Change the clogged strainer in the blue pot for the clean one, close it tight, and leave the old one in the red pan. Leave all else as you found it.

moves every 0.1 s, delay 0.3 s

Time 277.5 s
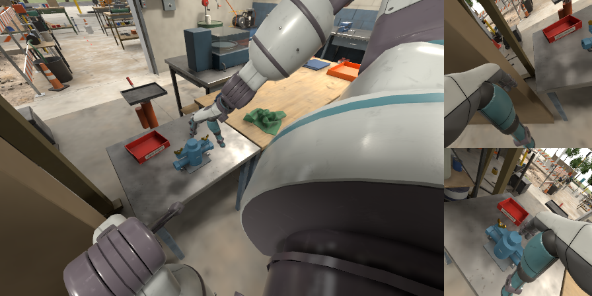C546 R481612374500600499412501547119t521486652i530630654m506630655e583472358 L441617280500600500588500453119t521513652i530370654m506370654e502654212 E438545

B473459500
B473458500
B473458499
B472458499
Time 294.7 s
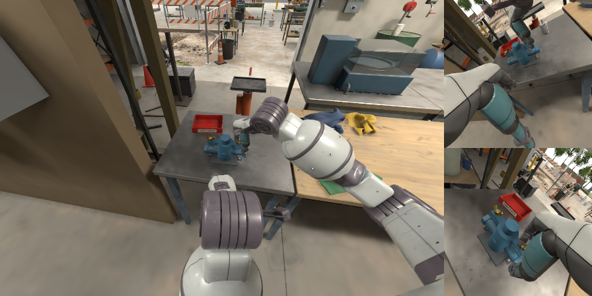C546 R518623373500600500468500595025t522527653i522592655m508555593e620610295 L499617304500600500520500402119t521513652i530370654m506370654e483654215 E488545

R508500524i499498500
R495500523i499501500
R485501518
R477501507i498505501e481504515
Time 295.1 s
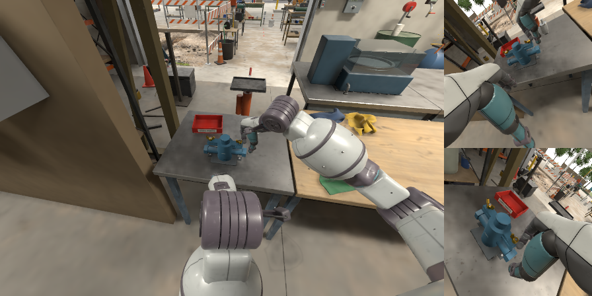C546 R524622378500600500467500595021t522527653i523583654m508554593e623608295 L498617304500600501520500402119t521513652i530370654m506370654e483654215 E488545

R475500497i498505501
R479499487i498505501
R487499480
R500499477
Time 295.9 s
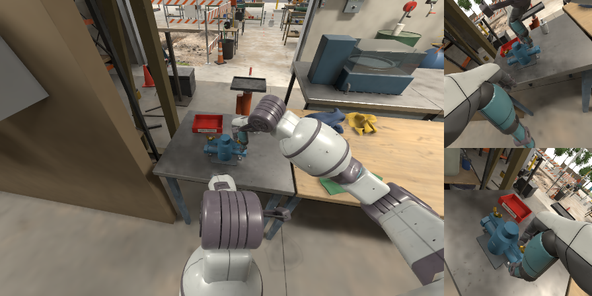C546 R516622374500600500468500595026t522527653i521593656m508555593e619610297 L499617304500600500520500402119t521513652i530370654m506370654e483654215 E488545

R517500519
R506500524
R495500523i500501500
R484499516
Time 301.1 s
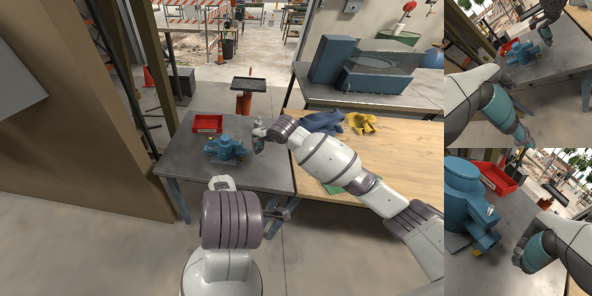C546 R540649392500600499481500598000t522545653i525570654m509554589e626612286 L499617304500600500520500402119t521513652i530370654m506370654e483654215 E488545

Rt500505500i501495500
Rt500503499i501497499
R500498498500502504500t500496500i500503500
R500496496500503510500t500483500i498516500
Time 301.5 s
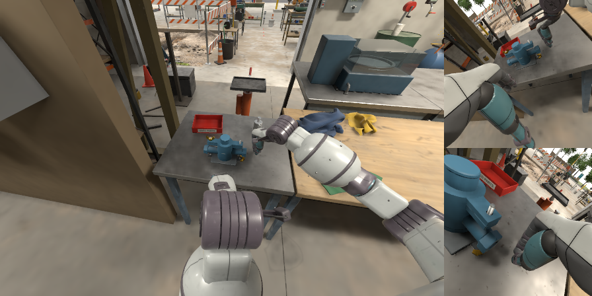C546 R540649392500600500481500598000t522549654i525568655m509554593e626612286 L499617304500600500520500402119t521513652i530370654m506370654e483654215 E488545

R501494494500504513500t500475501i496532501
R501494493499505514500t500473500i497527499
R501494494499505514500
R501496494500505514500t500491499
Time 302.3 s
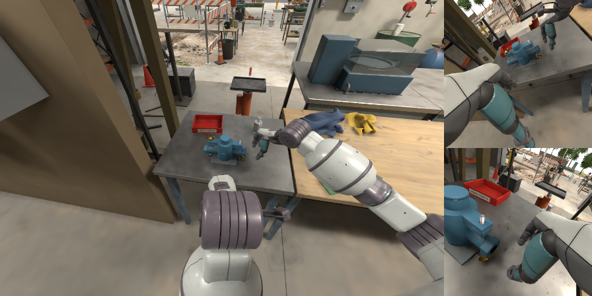C546 R539646388470595501492497600037t521519653i522598654m509554593e632614275 L499617304500600500520500402119t521513652i530370654m506370654e483654215 E488545

R497499494499504514500
R496500494499505514500
R495501495500505514500
R495502494500505514500
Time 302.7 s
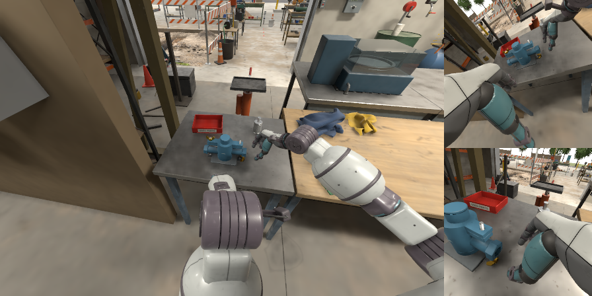C546 R537644386452588503499497600037t521518653i522598654m509554593e633617268 L499617304500600500520500402119t521513652i530370654m506370654e483654215 E488545

R495503495500505514500
R495504495499505514500
R494505496500505514500
R494506497500505514500
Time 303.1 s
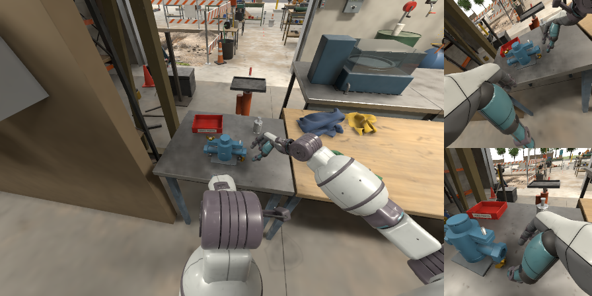C546 R534644384437577506507498600037t521518653i522598654m509554593e632622260 L499617304500600500520500402119t521513652i530370654m506370654e483654215 E488545

R496505498500503510500
hold
hold
hold
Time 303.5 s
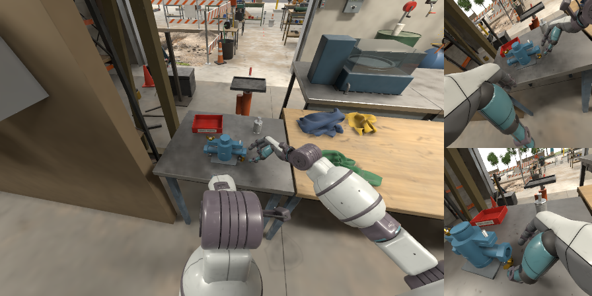C546 R531645382424565510513500599037t521518653i522598654m509554593e628628253 L499617304500600500520500402119t521513652i530370654m506370654e483654215 E488545

R492505501
R485510502
R482513502
R485511502
R488509502
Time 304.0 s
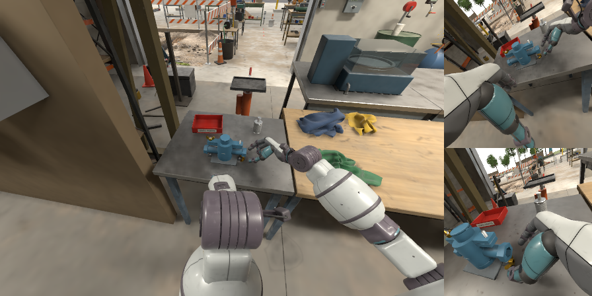C546 R530646383424564510513500599037t521518653i522598654m509554593e626630254 L498617304500600500520500402119t521513652i530370654m506370654e483654215 E488545

R491507502
R494504501
hold
hold
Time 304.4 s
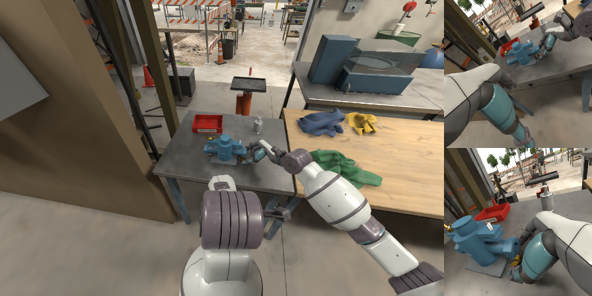C546 R524651384424564510513500599037t521518653i522598654m509554593e621633255 L499617304500600500520500402119t521513652i530370654m506370654e483654215 E488545

hold
hold
R499501500
R497502500
R496503500
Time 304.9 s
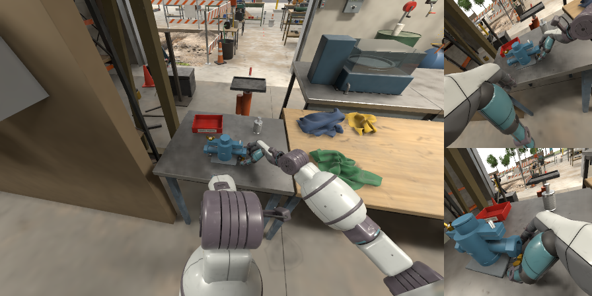C546 R523651384424564510513500599037t521518653i522598654m509554593e620634255 L499617304500600500520500402119t521513652i530370654m506370654e483654215 E488545

R497502500
R499502500
R500503500
R500504500
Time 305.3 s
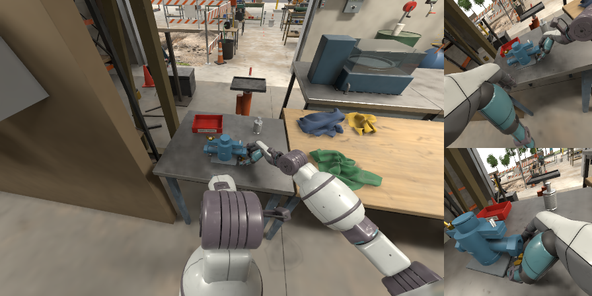C546 R522652384424564510513500599037t521518653i522598654m509554593e619635255 L499617304500600500520500402119t521513652i530370654m506370654e483654215 E488545

R500500500
hold
Rt498499500
Rt499500500
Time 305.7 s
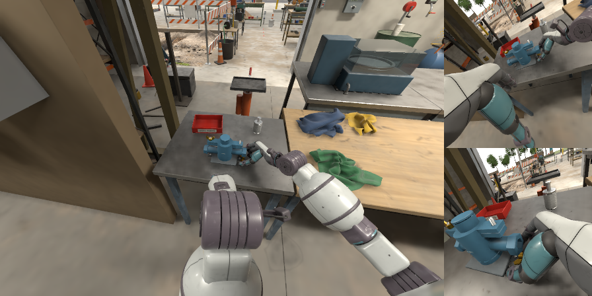C546 R522653384424564510513500599037t523518653i522598654m509554593e619635255 L499617304500600500520500402119t521513652i530370654m506370654e483654215 E488545

Rt499500500
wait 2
Rt500504500i500496500
Rt500505500i500495500
hold
Rt499504500i500496500
Rt499504500i500496500
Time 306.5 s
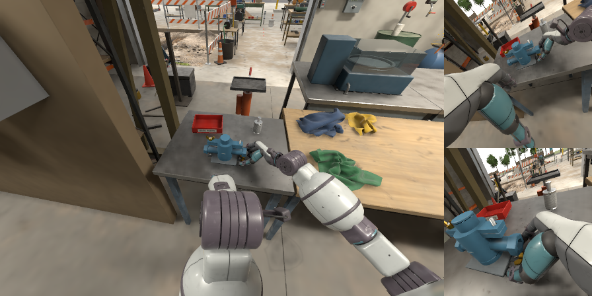C546 R522653384424564510513500599035t522519653i522596654m509554593e619635255 L499617304500600500520500402119t521513652i530370654m506370654e483654215 E488545

Ri500496500
Rt500504500i501496500
Rt500504500i501496501
Rt500505500i501496501
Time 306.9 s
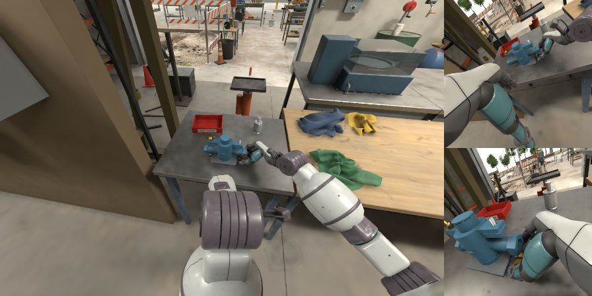C546 R522653384424564510513500599028t522524653i522591654m509554593e619635255 L499617304500600500520500402119t521513652i530370654m506370654e483654215 E488545

Rt499505500i500496500
Rt499505500i500493500
Rt499502499i500495499m500500499
Rt500505498i501492498m500500497
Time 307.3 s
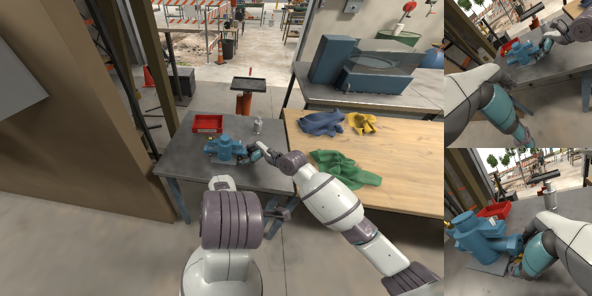C546 R522653384424564510513500599022t522528654i523587655m509554593e619635255 L499617304500600500520500402119t521513652i530370654m506370654e483654215 E488545

Rt500506498m500499496
Rt500509499i501493499m500500496
Rm500500496
Rm500500496
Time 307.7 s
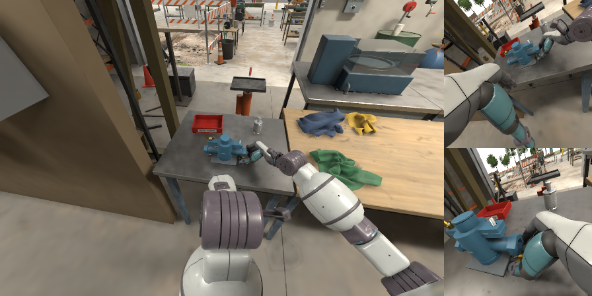C546 R522653384424564510513500599020t522528653i523584655m509554591e619635255 L499617304500600500520500402119t521513652i530370654m506370654e483654215 E488545

Rt500506499i501494499m500500496
Rt500503499i500496499m500500496
Rt499500500i500499500m500500497
Rt500499500m500501499
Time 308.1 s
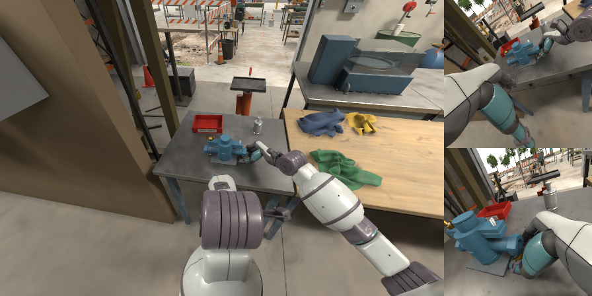C546 R522653384424564510513500599010t522536653i524579654m509554586e619635255 L499617304500600500520500402119t521513652i530370654m506370654e483654215 E488545

Rt500499500
Ri500499500m500500501
Rt500501501i500500501m500500510
Rt500502501i500498501
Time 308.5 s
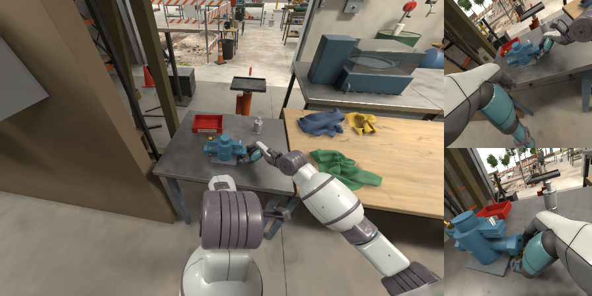C546 R522653384424564510513500599009t522536652i524577654m509554583e619635255 L499617304500600500520500402119t521513652i530370654m506370654e483654215 E488545

Ri500498501
Rt499504500i500495500
R501500500t499499500i499503500
R502500500
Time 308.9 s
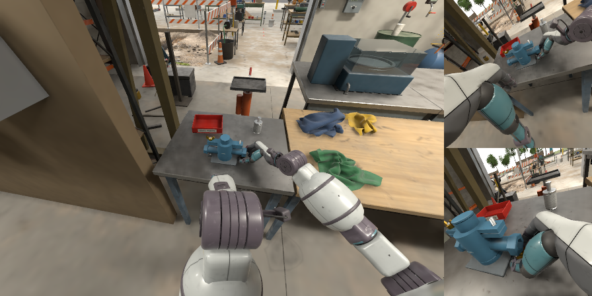C546 R522653384424564510513500599008t522537653i524576655m509554592e619635255 L499617304500600500520500402119t521513652i530370654m506370654e483654215 E488545

R505500499
R507500499
R509500498t500503500i501496500
R510500498t500505500i501495500
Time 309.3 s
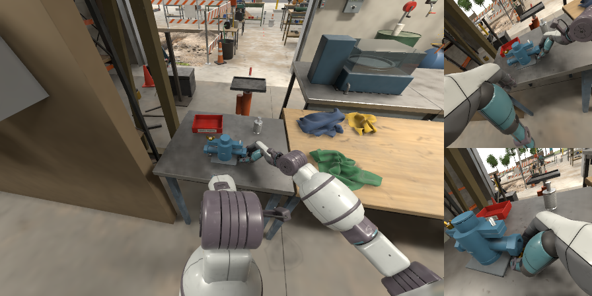C546 R522653384424564510513500599008t521537653i523578655m509555593e620634254 L499617304500600500520500402119t521513652i530370654m506370654e483654215 E488545

R511500497t500505500
R512500497t500502500i500497499
R512500497t500505499i501494498m500500497
R512500497t500506498i501493498m500499496
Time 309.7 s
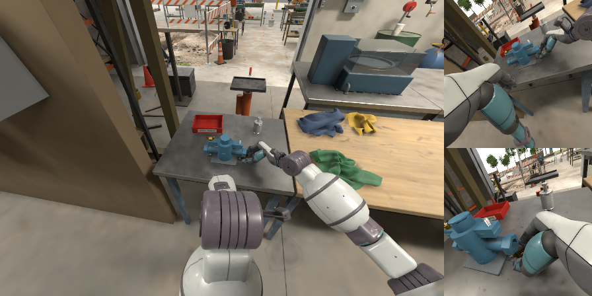C546 R526653383424564510513500599004t522540653i524575655m509555593e623632253 L499617304500600500520500402119t521513652i530370654m506370654e483654215 E488545

R509500498t500504499i500496499
R505500499t500502500i500498500m500500496
Rm500500496
Rm500500496
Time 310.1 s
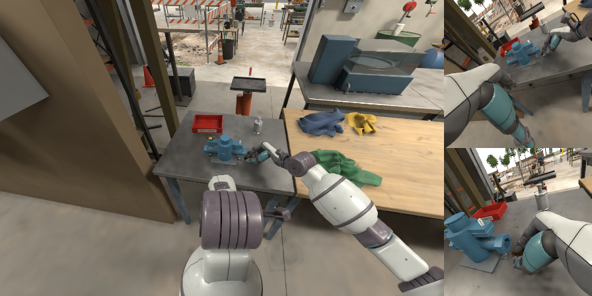C546 R530653382424564510513500599000t521543653i525571654m509554590e627630251 L499617304500600500520500402119t521513652i530370654m506370654e483654215 E488545

Ri500497499
hold
R504501499500505500500i500498500m500500501
R508501497500512500500t500501499i500499500m500500502
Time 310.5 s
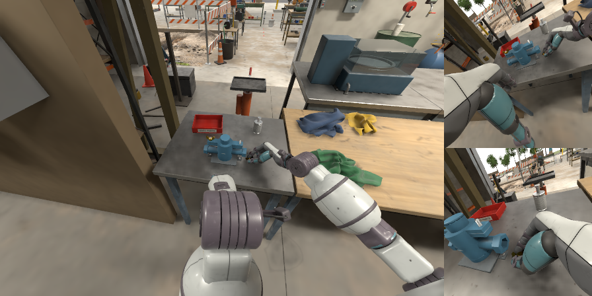C546 R531652382424564510513500599000t521543653i524571655m509554585e627630251 L499617304500600500520500402119t521513652i530370654m506370654e483654215 E488545

R511501495500517500500i500499500m500500503
R512500495500519500500t500501500
R512501497500519500500t500501500i500499500m500500502
R512501497500519500500m500500502
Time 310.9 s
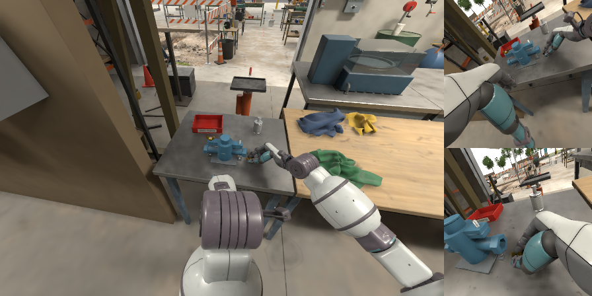C546 R533653381425564517523500597000t522543653i524571655m509554586e621636244 L499617304500600500520500402119t521513652i530370654m506370654e483654215 E488545

R512501497500519500500t500501500m500500502
R511501496500519500500i500499500m500500502
R511501497500518499500
R511500497500517499500
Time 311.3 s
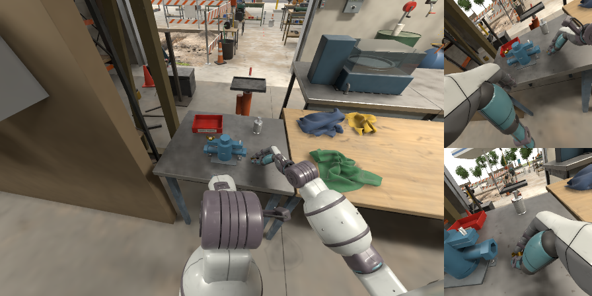C546 R539652381432564536546500589000t522542653i524571655m509554589e604648233 L499617304500600500520500402119t521513652i530370654m506370654e483654215 E488545

R510501498500512499500
R509501499t499501500
R507501500t499500500i500499500e504499498
R503501500500500500500t500499500i500501500
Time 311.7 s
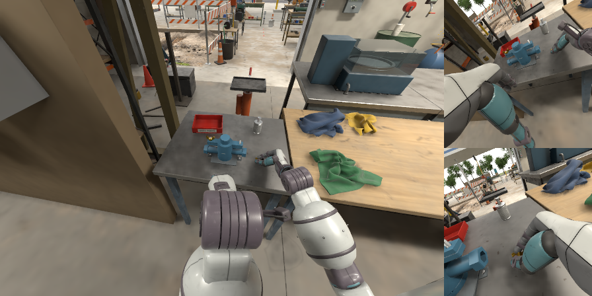C546 R543652380442564550566500575000t522542653i524571655m509554591e587655226 L499617304500600500520500402119t521513652i530370654m506370654e483654215 E488545

hold
Ri500502500
R500500500t500498500
Rt499496500i499503500
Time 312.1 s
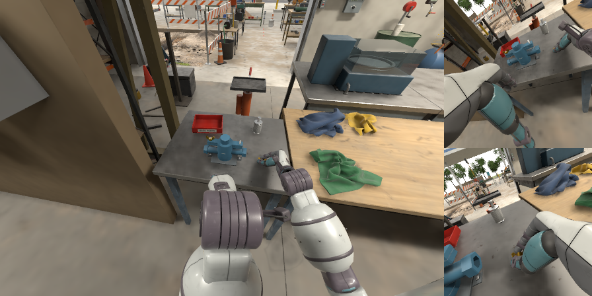C546 R545652380444564552568500574001t523541654i524572656m509554591e588654226 L498617304500600500520500402119t521513652i530370654m506370654e483654215 E488545

Rt499492500i499507500
Rt499489499i499509499m500500501
Rt498485499i499510499m500500502
Rt498487499
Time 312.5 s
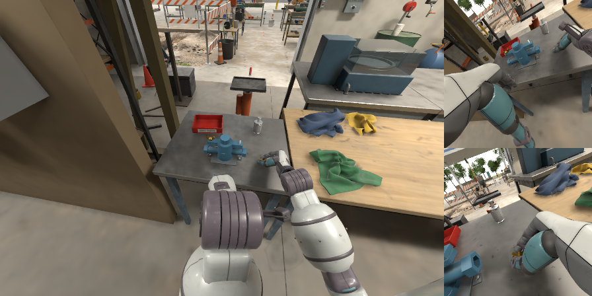C546 R546653380444564552567500574004t523539653i524574655m509554591e588654226 L499617304500600500520500402119t521513652i530370654m506370654e483654215 E488545

hold
Rt499495500
Rt499498500
Rt499500501
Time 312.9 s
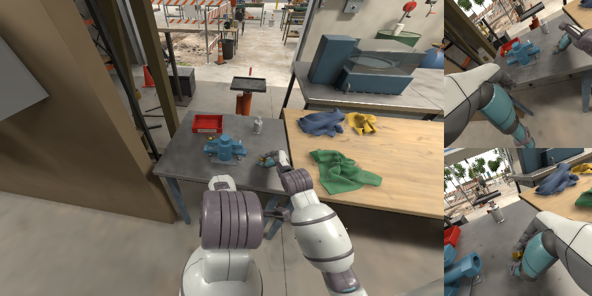C546 R546652380444564552567500574024t521525652i523585654m509554592e588654226 L499617304500600500520500402119t521513652i530370654m506370654e483654215 E488545

Rt499502501
Rt499503501
Rt499504500
R500500500t499503500i499503500
R500492500t499503500
R499482500500499499500t499503500
R494471502499495495500t500502500i500501500
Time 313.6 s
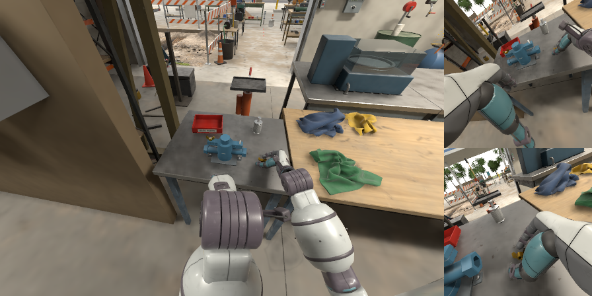C546 R546652380444564552567500574024t521525653i523585654m509554592e588654226 L499617304500600500520500402119t521513652i530370654m506370654e483654215 E488545

R487467503498490491500
R481464504498486488500t501500500e534484542
R478466503497485487500e532481546
R476466503497485487500e526480549
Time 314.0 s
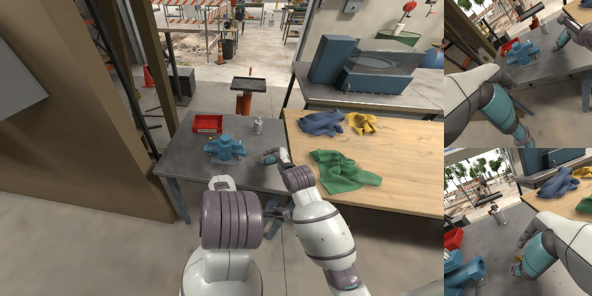C546 R544644380444567549564498577023t521528653i522588655m509554592e593652233 L499617304500600500520500402119t521513652i530370654m506370654e483654215 E488545

R475466503497486488500e520480551
R474467503497486488500e516479552
R474467503497486488500
R475472504497485488500
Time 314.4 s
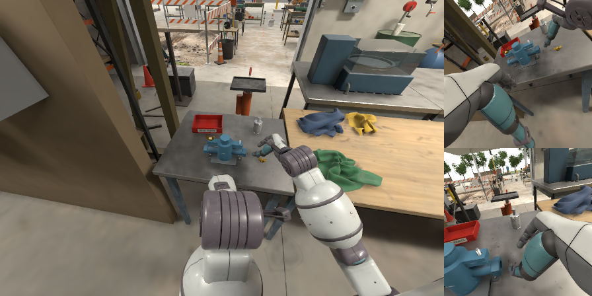C546 R535631381449578536547490588023t521528653i522588655m509554592e603645252 L499617304500600501520500402119t521513652i530370654m506370654e483654215 E488545

R475479504496485488500
R471485504496485488500
R465487504497486487500
R461490503497486487500
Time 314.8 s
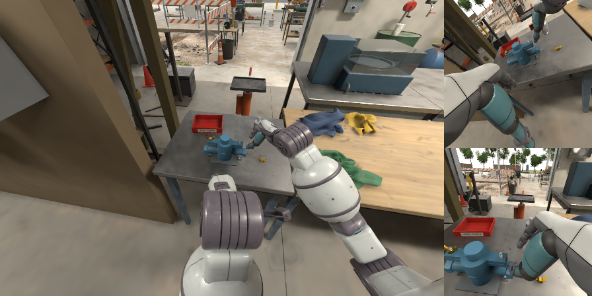C546 R525620381458588523527487596023t521528653i522588655m509554592e607637272 L499617304500600501520500402119t521513652i530370654m506370654e483654215 E488545

R459491503497486488500
R458492504497485488500
R458492504497485488500
R458492503497486488500
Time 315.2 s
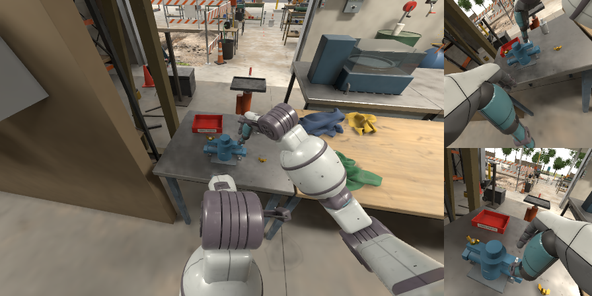C546 R512616382471595512505489599023t521528653i522588655m509554592e600630290 L499617304500600501520500402119t521513652i530370654m506370654e483654215 E488545

R459493503498486488500
R461494503498486488500
R464494503497486488500
R476496502498491492500
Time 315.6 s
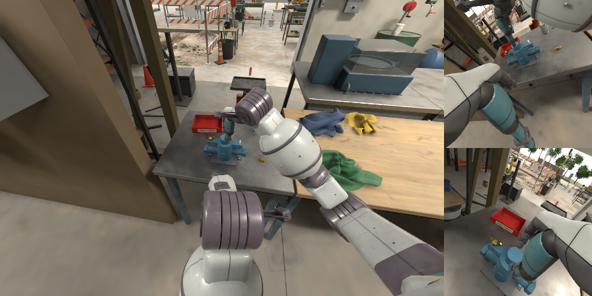C546 R496613383486599504484494599023t521528653i522588655m509554592e588623306 L499617304500600501520500402119t521513652i530370654m506370654e483654215 E488545

R490498501499496497500
hold
hold
hold
